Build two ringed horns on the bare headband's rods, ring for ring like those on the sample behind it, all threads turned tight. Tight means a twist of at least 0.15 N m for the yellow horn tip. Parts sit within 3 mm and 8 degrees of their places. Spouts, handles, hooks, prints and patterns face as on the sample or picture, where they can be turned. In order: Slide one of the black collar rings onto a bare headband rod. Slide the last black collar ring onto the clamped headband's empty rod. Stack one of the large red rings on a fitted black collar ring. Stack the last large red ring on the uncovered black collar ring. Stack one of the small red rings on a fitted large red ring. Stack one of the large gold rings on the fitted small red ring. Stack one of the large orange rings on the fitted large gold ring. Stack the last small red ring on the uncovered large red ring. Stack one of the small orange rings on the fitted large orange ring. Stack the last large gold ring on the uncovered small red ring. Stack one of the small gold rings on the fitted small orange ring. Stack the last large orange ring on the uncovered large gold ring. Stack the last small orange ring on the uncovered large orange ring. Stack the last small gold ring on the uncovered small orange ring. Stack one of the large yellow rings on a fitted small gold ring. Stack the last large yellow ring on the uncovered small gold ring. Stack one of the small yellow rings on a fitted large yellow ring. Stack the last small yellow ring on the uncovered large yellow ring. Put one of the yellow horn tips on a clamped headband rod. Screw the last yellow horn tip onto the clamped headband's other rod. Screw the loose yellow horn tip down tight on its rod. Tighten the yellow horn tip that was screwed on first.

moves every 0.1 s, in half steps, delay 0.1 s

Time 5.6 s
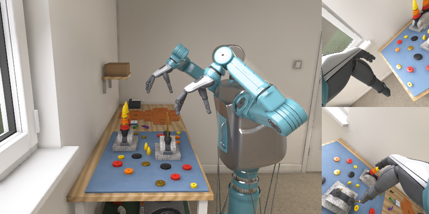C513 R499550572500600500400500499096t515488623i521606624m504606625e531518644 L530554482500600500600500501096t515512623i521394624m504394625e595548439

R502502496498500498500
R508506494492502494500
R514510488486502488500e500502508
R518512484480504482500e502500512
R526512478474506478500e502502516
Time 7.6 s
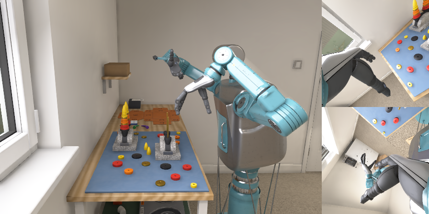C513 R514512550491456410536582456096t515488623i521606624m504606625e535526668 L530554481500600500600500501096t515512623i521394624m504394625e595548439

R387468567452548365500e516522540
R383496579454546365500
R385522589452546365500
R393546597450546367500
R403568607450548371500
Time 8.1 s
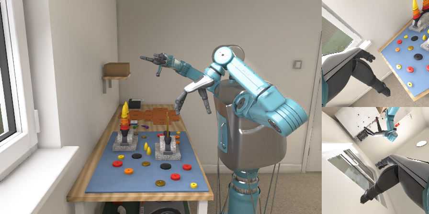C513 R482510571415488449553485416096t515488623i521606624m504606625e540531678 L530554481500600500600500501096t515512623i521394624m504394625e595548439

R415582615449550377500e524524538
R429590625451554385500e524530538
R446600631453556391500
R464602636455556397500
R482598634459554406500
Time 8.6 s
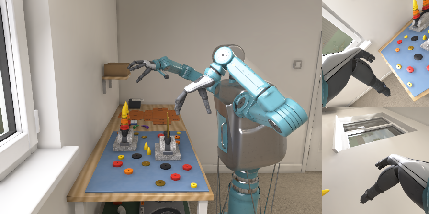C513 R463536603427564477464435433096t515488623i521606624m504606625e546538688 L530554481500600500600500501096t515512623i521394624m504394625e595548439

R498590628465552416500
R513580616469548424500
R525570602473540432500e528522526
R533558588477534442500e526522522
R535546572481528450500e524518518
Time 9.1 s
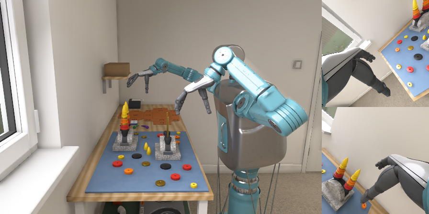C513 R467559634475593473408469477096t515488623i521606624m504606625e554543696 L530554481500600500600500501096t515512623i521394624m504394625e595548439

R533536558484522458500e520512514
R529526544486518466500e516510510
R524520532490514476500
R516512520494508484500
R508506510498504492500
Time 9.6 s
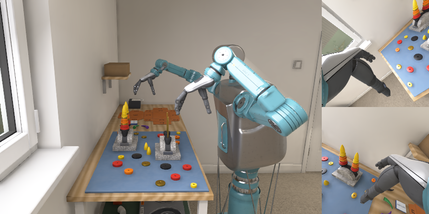C513 R476567646499593463400497496096t515488623i521606624m504606625e560547700 L530554481500600500600500501096t515512623i521394624m504394625e595548439

R502502504
hold
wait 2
L498500500
L496502500504500500500
L492504500506500500500
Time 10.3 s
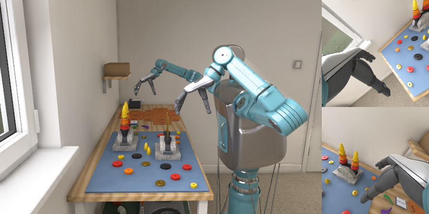C513 R477567647501593463400500498096t515488623i521606624m504606625e560547700 L530554481500600500600500501096t515512623i521394624m504394625e595548439

L488506498510498500500
L484506498512498500500e496514498
L478508500514500500500e496514498
L474508502516500500500e494514498
L470512504518500500500
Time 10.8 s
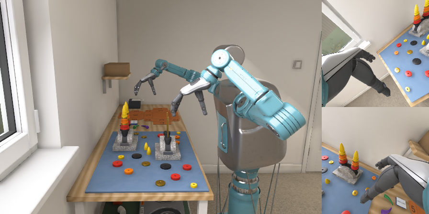C513 R477567647501593463400500498096t515488623i521606624m504606625e560547700 L525556482500599511600500502096t515512623i521394624m504394625e594551438

L468512504518500500500
L464514508518500500500
L460514512518500500500
L456514513518500500500e434562503
L452514515518502500500e434556501
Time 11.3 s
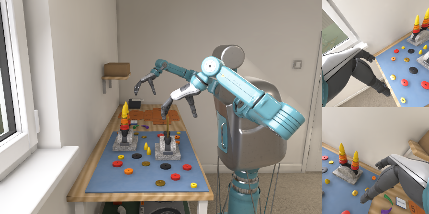C513 R477567647501593463400500498096t515488623i521606624m504606625e560547700 L517559484500596526600499502096t515512623i521394624m504394625e593551438

L440514527518506500500e434536505
L438516533516504500500e452506505
L446518529512502500500e464500506
L450516523510502500500e464498508
L450512523508502500500e466490508
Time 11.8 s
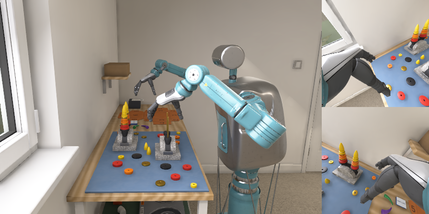C513 R477567647501593463400500498096t515488623i521606624m504606625e560548700 L503562490501592539600499499096t515512623i521394624m504394625e581558440

L454514523506500500500e466488510
L454512521e468486510
L458512518e472480510
L462510516498498500500e478478508
L466508512e478474510
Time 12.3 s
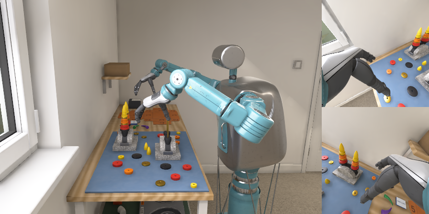C513 R477567647500593463400500498096t515488623i521606624m504606625e560547700 L491565496502590543600499499096t515512623i521394624m504394625e572555442

L468508506496498500500e482476508
L472506504496496502500e488478506
L476506500496496502500e492482504
L478502500496498502500e492482504
L484502498496498502500e492486504
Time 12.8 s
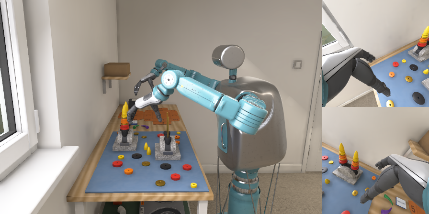C513 R477567647501593463400500498096t515488623i521606624m504606625e560547700 L483567497500592540600499501096t515512623i521394624m504394625e568549444

L488502498496498502500e494492504
L492500498e496494502
Le498496502
hold
hold
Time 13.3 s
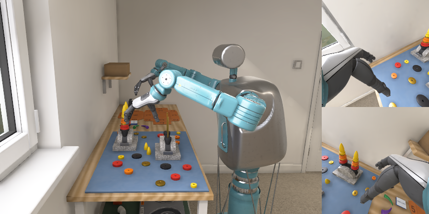C513 R477567647501593463400500498096t515488623i521606624m504606625e560547700 L481567496499593538600500502096t515512623i521394624m504394625e566547445

hold
Lm500501500
Li498500500m500515500
Li496500500m500547485
Li495500500m501555465
Lm502543453
Li498500500m502519464
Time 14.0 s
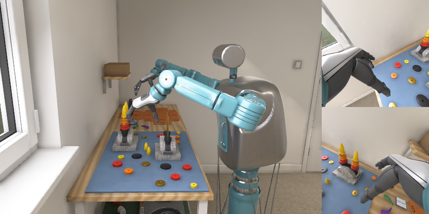C513 R477567647501593463400500498096t515488623i521606624m504606625e560547700 L481567496499593538600500502081t515512623i518394624m504438611e566547445

hold
Lm501501494
Lm500500498
L504508504t500495501i499505501
L508520512500504500500t500489501i499511501
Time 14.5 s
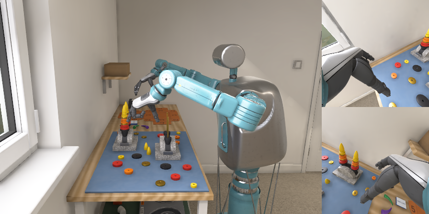C513 R477567647501593463400500498096t515488623i521606624m504606625e560547700 L481567496499593538600500502072t515512623i516395624m506456575e567547445

L518540524500510500500t500488501i500512501
L526560538502516500500t500489499i500513495
L533576548502520500500t500490494i500510492
L537584552502524498500t500493495
L537584554502524498500t500495493i500502495
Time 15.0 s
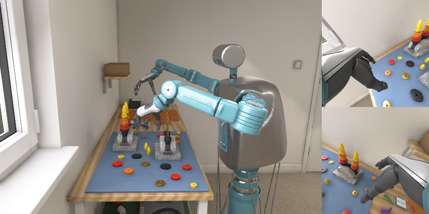C513 R477567647501593463400500498096t515488623i521606624m504606625e560547700 L486579504503592538600500492046t515496623i515414621m506456575e569551444

L537584554504524500500i500500499
L537586554504524500500t499496499i500503500m500500499e496518500
L537586554502524498500t499500499i500500499e490514502
R500500500 L537584554502522498500t500500499i500500499
L539584554502522498500
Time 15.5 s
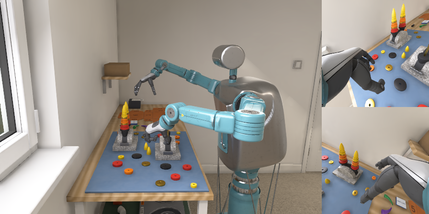C513 R477567647501593463400500498096t515488623i521606624m504606625e560548700 L496601518512592538596500471038t515490617i515417617m506456574e568556443

L537586552502522500500
L531586546502520500500m500500501
L524578534502516500500
L514560518
L504538506
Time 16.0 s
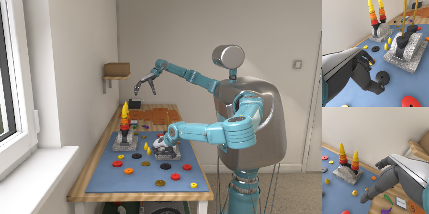C513 R477567647501593463400500498096t515488623i521606624m504606625e560547700 L505623530520591537589500454039t515490616i515416616m506456574e562563446

L500518502500500500500
hold
hold
hold
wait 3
L500516500
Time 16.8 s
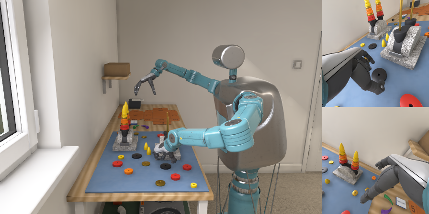C513 R477567647501593463400500498096t515488623i521606624m504606625e560547700 L506628531520591537588500453039t515491616i515416616m506456575e561565447

L502532500e494506504
L502538500e492508506
L500530500
L502522500
L500514500
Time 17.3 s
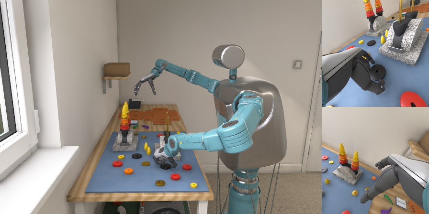C513 R477567647501593463400500498096t515488623i521606624m504606625e560547700 L506634531520591537588500453039t515491616i515416616m506456575e560567448

hold
Lt499500500
Li500499501
Lt498500500
L502510500
Lt499494493i500504493
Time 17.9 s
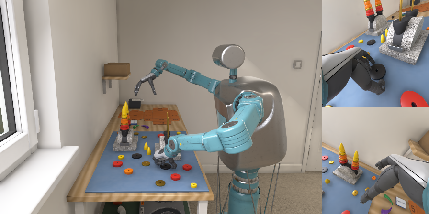C513 R477567647501593463400500498096t515488623i521606624m504606625e560547700 L506635531520591537588500453039t516491615i515417616m506456575e559567448

L502512502
L502512504500498500500t500495493i501505493
L502506504t500498498i500502499
L502504502t500499502i500502501m500500499
Lt499497503i500504501m500500497
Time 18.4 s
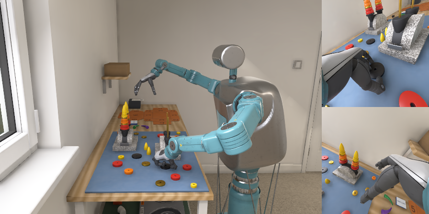C513 R477567647501593463400500498096t515488623i521606624m504606625e560547701 L506637532519591537589500454032t516485608i516420609m506456575e559568448

Lt500495502i501506500
Lm500500497
L502498500t500494499i501506498m500500497
L502482500m500500497
L500452506m500500497
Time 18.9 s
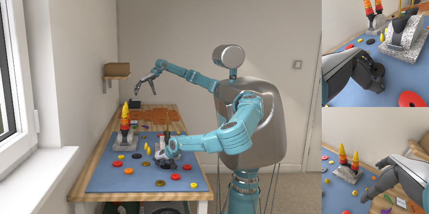C513 R477567647501593463400500498096t515488623i521606624m504606625e560547700 L507636532520591537589499454031t516485610i516422610m506456570e559568448

L500420514m500500497
L502402522
L502396528m500500497e492460502
L504394534e484456508
L504396536500502498500m500500497
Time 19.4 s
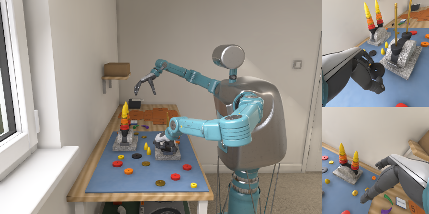C513 R477567647501593463400500498096t515488623i521606624m504606625e560547700 L507614537519591537589500454031t516485610i516422609m506456566e560561447

L504396538
L502396536
L504396538m500499499
L504398540e476450522
L505416552e468450532
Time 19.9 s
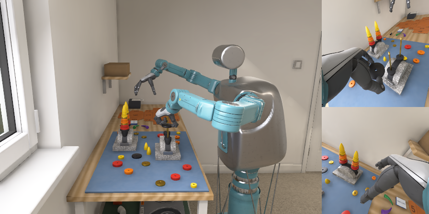C513 R477567647501593463400500498096t515488623i521606624m504606625e560547700 L508587547520591537588499453031t516485610i516422609m506456563e554551451

L507446574e451460547
L507484576e451472549
L505516552
L504526524
L502518506
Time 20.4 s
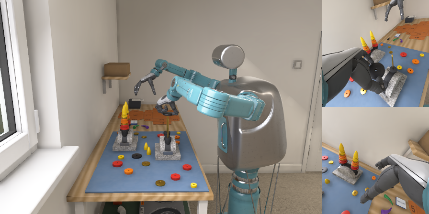C513 R477567647501593463400500498096t515488623i521606624m504606625e560547700 L510580562520591536588499453031t516485610i516422609m506455563e544542462

hold
hold
hold
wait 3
L500500498
hold
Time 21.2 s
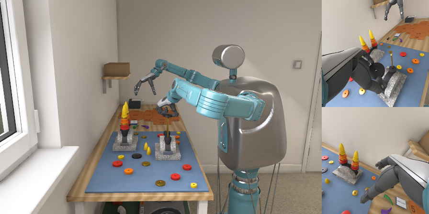C513 R477567647501593463400500498096t515488623i521606624m504606625e560547700 L510581562520591537588499453031t516485610i516422609m506455563e543543462

L502502498
L502506498
L500508498
L500508500
L500510500
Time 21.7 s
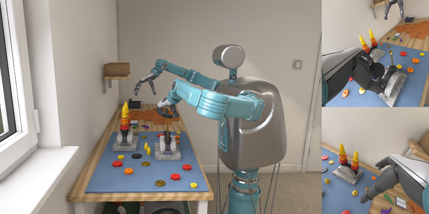C513 R477567647501593463400500498096t515488623i521606624m504606625e560547700 L510582561520591537588499453031t516485610i516422609m506455563e543543462

L500514500
L500522500
L500534500t501494499i500505499
L500550500
L500562500
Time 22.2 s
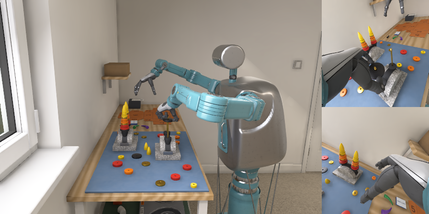C513 R477567647501593463400500498096t515488623i521606624m504606625e560547700 L510588561520591537588499453031t516485610i516422609m506455563e543546462

L500574500
L502578500e494538502
L502566500e496530500
L500546500e498522500
L500528500e498514502
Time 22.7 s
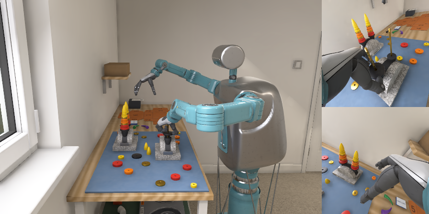C513 R477567647501593463400500498096t515488623i521606624m504606625e560547700 L510606562520591537588499453031t516485610i516422609m506455563e541555461

L500518500
L500512500
L500508500
hold
hold
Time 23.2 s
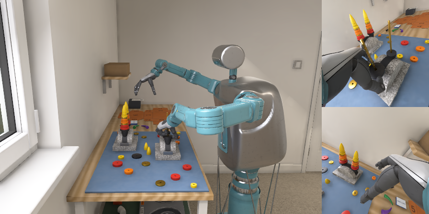C513 R477567647501593463400500498096t515488623i521606624m504606625e560547700 L510610562520591537588499453031t516485609i516422609m506455563e541557462

hold
Rm500499500
Ri498500500m500485500
Ri496500500m500453485
Ri495500500m501445465
Rm502457453
Ri498500500m502481464
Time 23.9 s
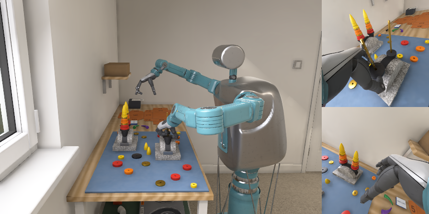C513 R477567647501593463400500498081t515488623i518606624m504562611e560547700 L510610561520591537588499453031t516485609i516422609m506455563e541557462

hold
Rm501499494
Rm500500498
R502504492500498500500t500505501i499495501 Lt500497500i500503500
R506512478500494498500t500511501i499489501 Lt499500500i500501500
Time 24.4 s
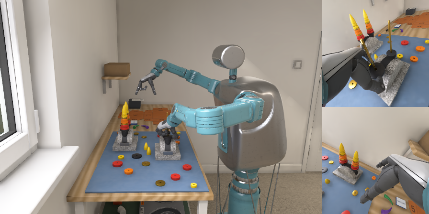C513 R477567647501593463400500498072t515488623i516605624m506544575e560547700 L510610561520591537588499453031t516485609i516422609m506455563e541557462

R513522456498490498500t500512501i500488501 Lt500501502i500499502
R521534434498486500500t500511499i500487495 Li500498503
R525544416498484500500t500510494i500490492 L496498492t499502504i500498504
R525548408498482500500t500507495 L488488480t499503505i500497505
R519550406498480500500t500505493i500498495 L474478460t500503504m500500502
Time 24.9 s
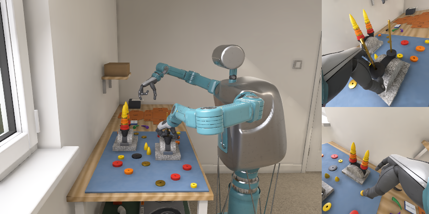C513 R481574634505592462401500488046t515504623i515586621m506544575e558549699 L510610561520591537588499453034t516487612i515419613m506455563e541557461

R513552406498478500500i500500499e460506476 L461468440t500502502i500498502m500501506
R505554406498478500500t499504499i500497500m500500499e452506467 L443470439m500500506
R497556406498478500500t499500499i500500499e445508457 L423480457m500500506
R487560410498478500500t500500499i500500499 L406496483t500501500i500499500m500500505
R479560412498480500500 L400510505m500501505
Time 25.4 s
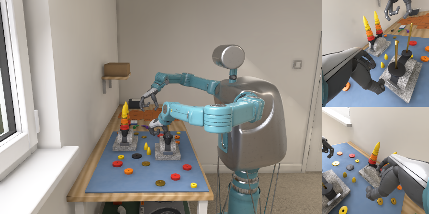C513 R484588609512592463405500469038t515510617i515583617m506544574e547551692 L498603549520591537588499453038t516490616i515417616m506456569e546554457

R475560412498480498500 L398518513t499501500
R473558412498478500500 L398522511500500502500
R471558414498478500500 L402528501e457524554
R471560414498480500500m500500501 L406536487e463528552
R471560412498480500500 L410542469
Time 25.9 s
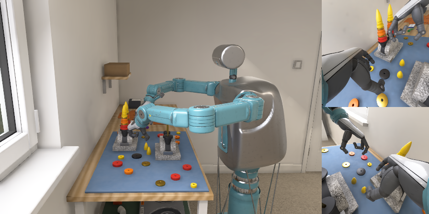C513 R478603586520591465413500451039t515510616i515584616m506544574e531559675 L472608550521590537588499453039t515491616i515416616m506457574e535559470

R473558412498478500500 L419548455
R473560416498480500500e469540408 L429552449
R475564424498482500500 L439556449
R481562444498486502500 L454556459
R490554470 L474550478
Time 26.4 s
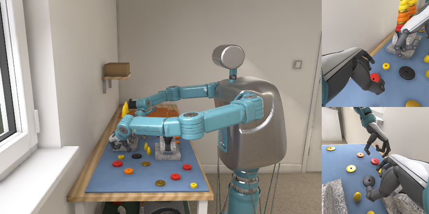C513 R471619564528591468423501436040t515509616i515584616m506544575e522570651 L451620540521590537588499453039t515491616i515416616m506457574e528569482

R496536490 L490534492
R498516498500500500500 L498516498
hold
hold
hold
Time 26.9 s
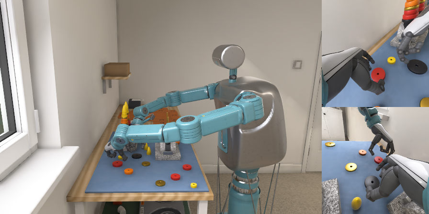C513 R470627560529590468426500433040t515509616i515584616m506544575e522575645 L448628537520591537588500453039t515491616i515416616m506457574e527574487

R500500500
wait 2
R500518500
R498534500
R498538500
R500532500
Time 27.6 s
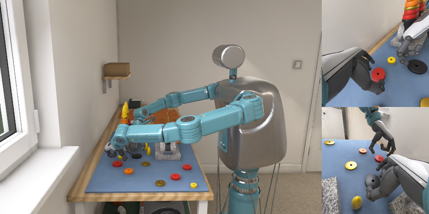C513 R470631560529590468426500433040t515509616i515584616m506544575e522577644 L448628537520591537588500453039t515491616i515416616m506457574e527574487

R500522502
R500514500
R500506500
hold
Rt499500500 L498502500
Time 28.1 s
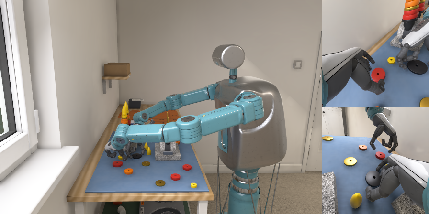C513 R469635560529590468425500433040t516509615i515584616m506544575e523580643 L448627537520591537588500453039t515491616i515416616m506457574e527574487

hold
hold
R502508498t499505493i500495493
R502510496500498502500
R502510496t500505493i501496493
